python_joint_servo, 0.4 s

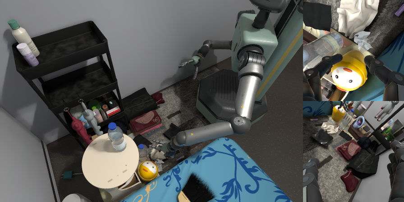R joints -12 28 -17 132 -47 -19 80, 391 18 368, 41 85 -34, 77 -12 63, 126, tips 0 -75 145, 23 74 147, 0 74 147, -23 74 147. L joints 7 75 -27 72 -50 -3 52, 453 637 185, 30 -2 -95, -89 36 -29, 40, tips 0 29 145, 23 -103 129, 0 -28 146, -23 -102 129. Torso joints 179. Camera 398 1082 1352, 16 -58 -80, -97 -24 -2
right.servo_j([-0.212, 0.488, -0.292, 2.296, -0.818, -0.333, 1.389])
right.gripper.move(0.126)
right.move_thumb(0.000, -0.075, 0.145)
right.move_index(0.023, 0.074, 0.147)
right.move_middle(0.000, 0.074, 0.147)
right.move_ring(-0.023, 0.074, 0.147)
left.servo_j([0.122, 1.301, -0.466, 1.261, -0.874, -0.049, 0.911])
left.gripper.move(0.040)
left.move_thumb(0.000, 0.029, 0.145)
left.move_index(0.023, -0.103, 0.129)
left.move_middle(0.000, -0.028, 0.146)
left.move_ring(-0.023, -0.102, 0.129)
torso.move(0.179)

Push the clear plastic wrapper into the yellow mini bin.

left.servo_j([0.133, 1.294, -0.537, 1.275, -0.795, -0.094, 0.642])
left.move_index(0.023, -0.102, 0.129)
